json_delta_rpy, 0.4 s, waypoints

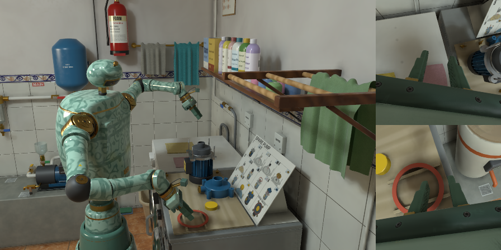R 527 -253 80, 63 17 -76, 26 -97 -1, 35. L 432 457 299, 61 -2 -79, -5 -100 -1, 37. Base. Camera 767 -1378 797, -21 94 -28, 98 21 0

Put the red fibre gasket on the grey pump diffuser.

{"right": {"position": {"x": 12.6, "y": 3.3, "z": -49.0}, "rotation": {"roll": -0.3, "pitch": -0.6, "yaw": -0.5}}, "left": {"position": {"x": 0.1, "y": 0.1, "z": 0.0}}}
